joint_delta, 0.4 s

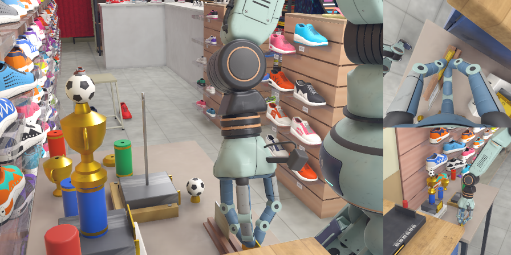R joints -42 30 115 30 24 -3, 284 376 55, -10 31 -95, 96 30 0, 0, tips 0 -8 147, 6 5 147, -6 5 146. Torso joints 257. Base. Camera 362 886 409, 2 -94 -34, -100 -2 0

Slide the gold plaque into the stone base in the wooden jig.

R519417525478558516509t500517490i483488487m518487486
